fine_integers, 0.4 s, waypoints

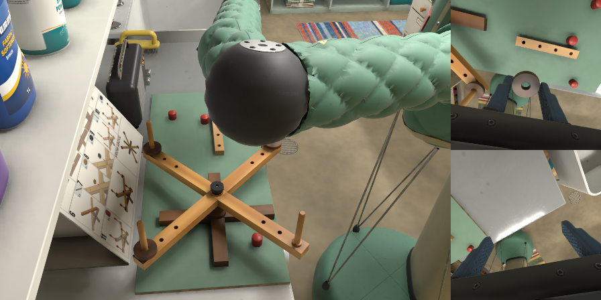R 733 -333 270, 0 0 -100, 0 -100 0, 110. L 576 144 181, 0 0 -100, 31 -95 0, 43. Camera 399 1017 769, 17 -73 -66, -97 -24 1
73257,-33321,27003,31412,-3,-30,11000,57611,14386,18057,30986,4871,9,4290

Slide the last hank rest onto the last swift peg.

73266,-33248,27043,31390,-9,-32,11000,50421,27544,20937,31033,4888,-69,3790
